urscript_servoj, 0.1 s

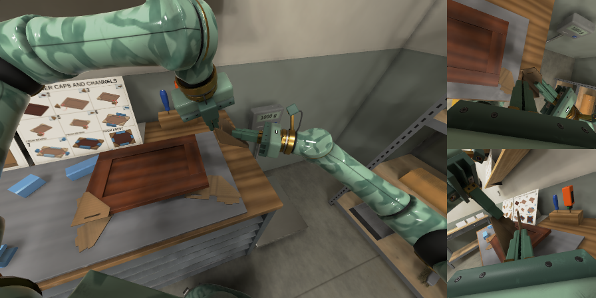R joints 60 30 -57 100 -68 38 -62, 498 50 218, 9 100 -3, 99 -9 -13, 2. L joints 117 36 -86 119 125 -110 -31, 460 108 266, 37 -5 -93, 46 -86 23, 2. Torso joints 304. Base. Head 12 45. Camera 159 17 492, 69 15 -71, 21 -98 0
servoj([1.0393, 0.5316, -1.0034, 1.7533, -1.1881, 0.6570, -1.0830]) # right
rq_move(250) # right
servoj([2.0464, 0.6245, -1.5007, 2.0763, 2.1750, -1.9162, -0.5384]) # left
rq_move(251) # left
set_torso([0.304])
set_base([0.000, 0.000, 0.0000])
set_head([0.2087, 0.7866])

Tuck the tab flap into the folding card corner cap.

servoj([1.0266, 0.5262, -0.9877, 1.7498, -1.1787, 0.6620, -1.1138]) # right
rq_move(255) # right
servoj([1.9750, 0.6038, -1.4412, 2.0710, 2.1790, -1.9797, -0.8993]) # left
rq_move(255) # left
set_base([0.000, 0.000, 0.0001])
set_head([0.2073, 0.7868])
